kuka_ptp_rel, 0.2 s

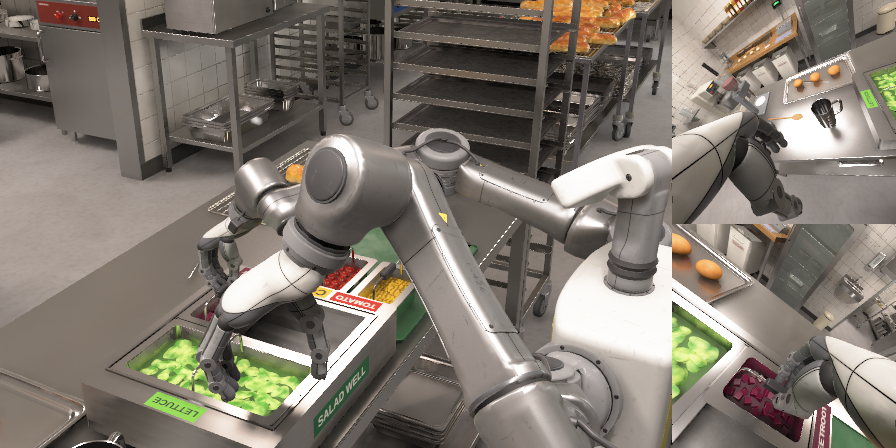R joints 101 27 -84 74 78 -71 67, 768 53 147, -13 -1 -99, 99 9 -13, 11, tips 16 39 135, 26 66 134, 7 66 133, -12 77 132. L joints 80 133 -30 122 117 -105 55, 287 516 422, -10 -7 -99, -82 -56 12, 75, tips 11 -6 134, 25 -96 136, 6 -97 136, -11 -97 132. Torso joints 664. Base. Camera -146 1050 921, 50 -75 -44, -84 -55 -2

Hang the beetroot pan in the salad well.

R: PTP_REL {A1 0.48, A2 0.04, A3 0.39, A4 -0.35, A5 0.47, A6 -0.51, A7 -0.48}
R: GRIP(11.5)
R: SET_thumb({thumb_x -0.4, thumb_y -1.2, thumb_z -0.6})
R: SET_index({index_x 0.2, index_y 0.9, index_z 0.4})
R: SET_middle({middle_x 0.1, middle_y 0.9, middle_z 0.5})
R: SET_ring({ring_x 0.0, ring_y 2.0, ring_z 0.0})
L: GRIP(74.8)
